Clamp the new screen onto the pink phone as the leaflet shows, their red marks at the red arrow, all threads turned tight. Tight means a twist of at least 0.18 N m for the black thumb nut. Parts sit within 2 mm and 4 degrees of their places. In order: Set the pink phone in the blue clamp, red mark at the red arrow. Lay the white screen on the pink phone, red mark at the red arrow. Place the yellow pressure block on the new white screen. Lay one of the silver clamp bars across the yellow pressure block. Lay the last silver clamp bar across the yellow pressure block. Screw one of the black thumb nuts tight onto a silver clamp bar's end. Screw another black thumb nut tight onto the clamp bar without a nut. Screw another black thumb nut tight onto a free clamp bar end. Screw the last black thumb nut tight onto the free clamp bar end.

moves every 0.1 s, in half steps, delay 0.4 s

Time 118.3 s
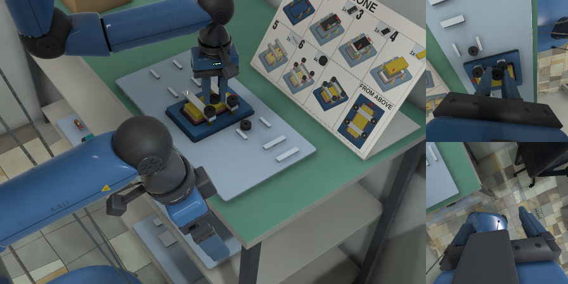C546 R499671376535593512537498407094e405635344 L501696483500600500407500464024e425638461

L496500551500404500500
L496498548500410500500
L496502539500420500500
L498514527500446500500
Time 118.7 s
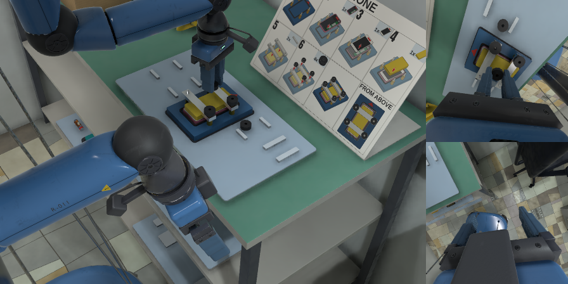C546 R499671376535593512537498407094e405635344 L500696494500600500450500413024e426638463

L498522516501470501500
L500516506
L500504500501498499500
hold
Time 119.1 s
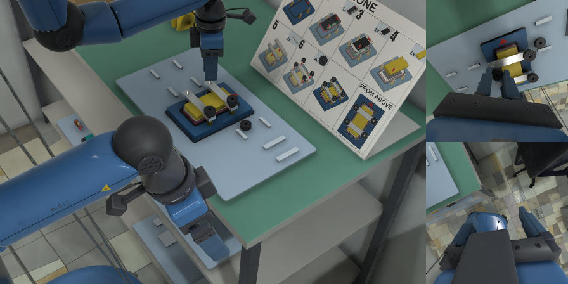C546 R499671376535593512537498407094e405635344 L499697505500600499521499402024e429637466

L499500499500500500500
L500500500
hold
hold
